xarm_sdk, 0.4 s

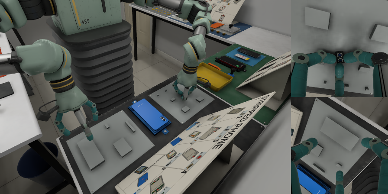R 441 -247 90, 32 -2 -95, -95 -1 -32, 98, tips 0 -57 147, 49 28 147, -49 29 147. L 491 211 5, 0 0 -100, 68 -73 0, 14, tips 0 17 133, 13 -9 133, -10 -6 131. Base. Camera 793 -271 517, -56 45 -70, 62 78 1
right.set_servo_cartesian([441.2, -247.4, 90.0, -161.3, -1.5, -89.8])
right.set_gripper_position(584)
right.move_thumb(0.0, -56.6, 146.6)
right.move_index(49.1, 28.3, 147.0)
right.move_middle(-49.4, 29.0, 146.9)
left.set_servo_cartesian([490.9, 211.4, 5.4, -179.8, 0.0, 42.8])
left.set_gripper_position(84)
left.move_thumb(0.0, 17.4, 132.7)
left.move_index(12.6, -8.8, 133.3)
left.move_middle(-10.5, -6.2, 130.9)
base.move(0.0, 0.0, 0.0)

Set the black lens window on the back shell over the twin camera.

right.set_servo_cartesian([441.1, -247.4, 90.1, -161.3, -1.5, -89.8])
right.set_gripper_position(586)
right.move_thumb(0.0, -56.8, 146.5)
right.move_index(49.5, 28.8, 147.2)
right.move_middle(-49.0, 28.9, 146.9)
left.set_servo_cartesian([496.3, 188.3, 29.1, -186.0, -5.7, 41.5])
left.set_gripper_position(0)
left.move_thumb(0.0, 14.9, 131.4)
left.move_index(10.6, -5.5, 131.4)
left.move_middle(-10.3, -6.2, 130.9)
base.move(0.0, 0.1, 0.0)
